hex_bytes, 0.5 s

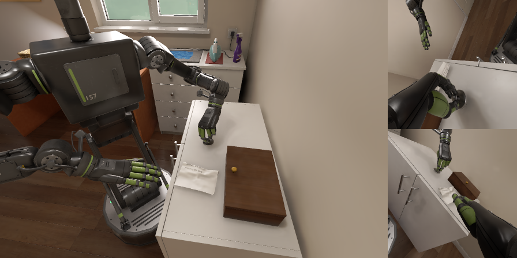R -216 496 315, 11 99 2, 97 -11 21, 29, tips 55 104 74, 26 143 97, 5 153 102, -18 145 98, -40 123 86. L 62 529 563, 18 97 -16, 64 0 76, 10, tips 15 -35 123, 23 -61 125, 7 -60 125, -10 -40 61, -21 -40 55. Camera 581, -1 65 76, 100 1 0

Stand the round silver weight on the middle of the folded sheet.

800800800800800800B258008008008008008008008008008008008008008008007B37FB6C2800800800FFF7FA7F28048008008008008008008017F97EC7FA7F87E1
